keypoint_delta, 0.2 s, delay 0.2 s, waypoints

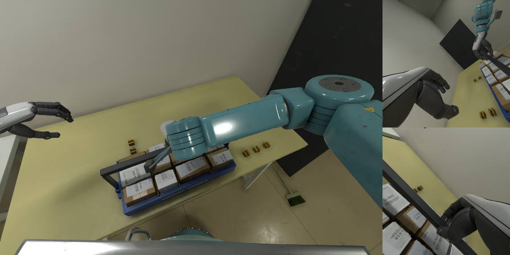R -56 431 262, 4 100 5, -40 -3 92, 15, tips 15 31 124, 22 61 125, 4 61 127. L -375 349 278, 36 87 35, -62 50 -60, 44, tips 15 -17 125, 21 -76 126, 4 -77 126. Base. Head 1 52. Camera 610, 0 79 62, 100 0 0

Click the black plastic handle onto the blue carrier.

R497502500496500513508500487t502520493i499489496m500492497 L499499500498502498504498503t500500500i501500500m500499500 B500500500 E499500
